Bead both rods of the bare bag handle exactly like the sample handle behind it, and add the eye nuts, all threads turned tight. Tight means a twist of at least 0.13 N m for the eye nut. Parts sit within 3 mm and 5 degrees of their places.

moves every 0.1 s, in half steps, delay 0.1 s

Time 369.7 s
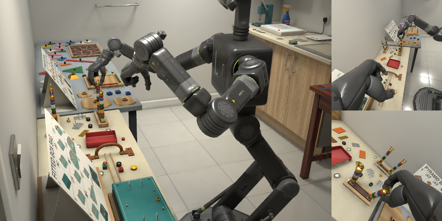C526 R416670695500600500407500463013t514533624i524561625m506562625r490540559l479540553e505655714 L480622560523592532584498446029t515484624i515422625m506456574r490459566l478461559e542625501

R501498498500610500500r500501498l500501498
R501498498500610500500
R500498500500610500500
R502498501501610498500r499502499l500501499
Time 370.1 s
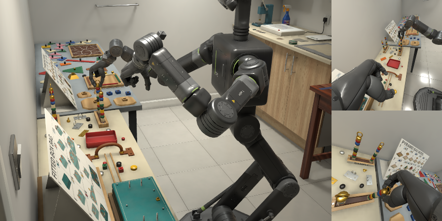C526 R416670695500600499407500536013t514533624i524561625m506561625r490541556l478541551e505660708 L480622560523592532584498446029t515484624i515422625m506456574r490459566l478461559e542625501

R502498501501610498500
R501498503501612498500
R499498502502608501500
R502498501502590501500
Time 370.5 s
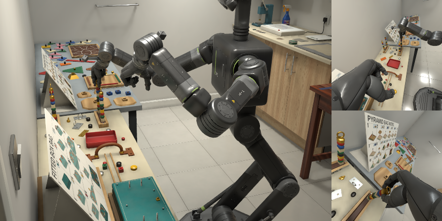C526 R416670695500600499465501594013t514533624i524561625m506561625r490543556l478542550e496652689 L480622560523592532584498446029t515484624i515422625m506456574r490459566l478461559e542625501

R503498502502570501500
R502498504500562500500
R501498503500558500500
R501498503500540500500
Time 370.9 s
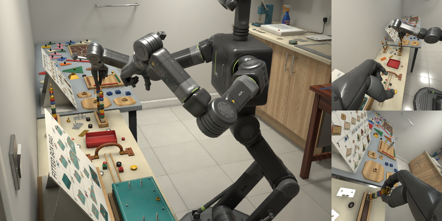C526 R416670695500600500505500600013t514533624i524561625m506561625r490543556l478542550e491644682 L480622560523592532584498446029t515484624i515422625m506456574r490459566l478461559e542625501

hold
hold
hold
Rt501506498i499497499m500498499
R503498502500498500500t500501500i500500501m500499500
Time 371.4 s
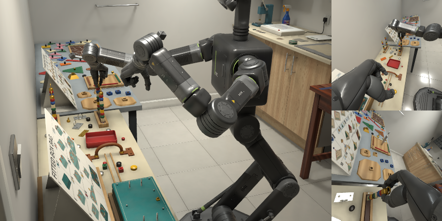C526 R415670695500600500517500598013t514533624i524561625m506561625r490543556l478542550e489636679 L480622560523592532584498446029t515484624i515422625m506456574r490459566l478461559e542625501

Rt500499500i500501500m500501500
R503498502498494499500t500499500i500502500m500502500
R503498502498478499500t500498500i500502499m500503500
R503498502500456500500t500497500i500503500m500503500
